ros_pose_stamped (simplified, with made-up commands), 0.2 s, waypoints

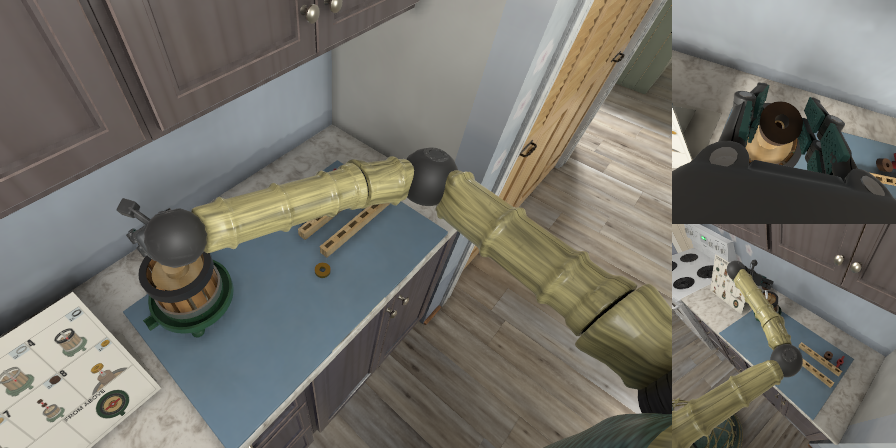R 918 86 317, 77 -4 -64, -3 -100 2, 49. Base. Camera 336 187 923, 42 -46 -78, -74 -68 0
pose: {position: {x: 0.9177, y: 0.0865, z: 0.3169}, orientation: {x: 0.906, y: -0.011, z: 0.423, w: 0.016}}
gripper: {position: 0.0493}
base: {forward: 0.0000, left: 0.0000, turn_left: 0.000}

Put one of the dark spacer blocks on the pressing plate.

pose: {position: {x: 0.9174, y: 0.0864, z: 0.3091}, orientation: {x: 0.906, y: -0.011, z: 0.423, w: 0.015}}
gripper: {position: 0.0395}
